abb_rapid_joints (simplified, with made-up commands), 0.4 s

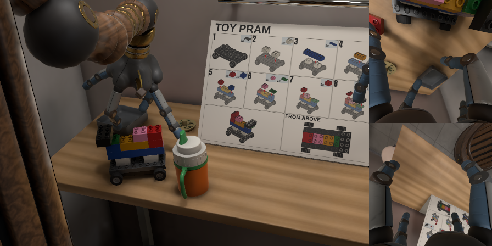R joints 70 38 -90 97 38 -95 -66, 603 -336 220, 0 0 -100, 0 100 0, 195, tips 0 -110 179, 109 0 179, 0 109 179, -109 0 179. L joints -74 28 107 88 -42 -73 -23, 528 324 75, -2 27 -96, -100 -7 0, 77, tips 0 48 179, 147 0 157, 0 -48 178, -146 0 157. Torso joints 627. Base. Camera -314 -594 716, 66 58 -48, 62 -78 -10
T_ROB_R: MoveAbsJ [70.0,37.5,-90.3,96.8,37.8,-95.1,-65.6], v10, fine, tool0;
T_ROB_R: g_MoveTo 195.4;
T_ROB_R: Set_thumb [0.0,-109.6,178.9];
T_ROB_R: Set_index [109.4,0.0,179.0];
T_ROB_R: Set_middle [0.0,109.4,179.0];
T_ROB_R: Set_ring [-109.4,0.0,179.0];
T_ROB_L: MoveAbsJ [-73.7,27.7,106.8,87.9,-41.5,-73.5,-22.9], v10, fine, tool0;
T_ROB_L: g_MoveTo 76.7;
T_ROB_L: Set_thumb [0.0,48.2,178.8];
T_ROB_L: Set_index [146.8,-0.5,156.7];
T_ROB_L: Set_middle [-0.2,-48.1,178.5];
T_ROB_L: Set_ring [-145.7,-0.1,157.3];
Set_torso [627.5];
Set_base [0.0,0.0,0.0];

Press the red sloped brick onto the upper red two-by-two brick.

T_ROB_R: MoveAbsJ [70.0,37.5,-90.2,96.7,37.8,-95.1,-65.6], v10, fine, tool0;
T_ROB_L: MoveAbsJ [-71.0,33.3,103.9,89.8,-44.4,-77.4,-16.9], v200, fine, tool0;
T_ROB_L: g_MoveTo 76.9;
T_ROB_L: Set_thumb [0.0,48.6,178.2];
T_ROB_L: Set_index [146.5,-0.5,156.9];
T_ROB_L: Set_middle [-0.4,-48.5,178.3];
T_ROB_L: Set_ring [-145.8,-0.1,157.2];
Set_base [0.0,0.1,0.0];
